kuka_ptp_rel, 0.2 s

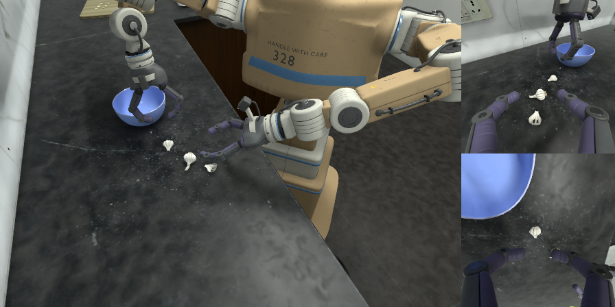R joints 138 43 -121 98 -68 31 31, 447 -292 921, 14 23 -96, -45 88 14, 38, tips 0 -28 130, 0 27 130. L joints 110 8 -118 86 1 7 -166, 479 -140 928, 19 -89 -42, -98 -20 -1, 63, tips 0 40 146, 0 -40 146. Torso joints 347. Camera 900 97 1401, -63 -27 -73, -38 92 -2

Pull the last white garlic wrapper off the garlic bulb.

R: PTP_REL {A1 0.20, A2 -0.10, A3 0.00, A4 -0.32, A5 -0.24, A6 0.30, A7 -0.26}
L: PTP_REL {A1 1.96, A2 2.32, A3 0.39, A4 2.59, A5 -0.67, A6 0.36, A7 0.61}
L: GRIP(63.6)
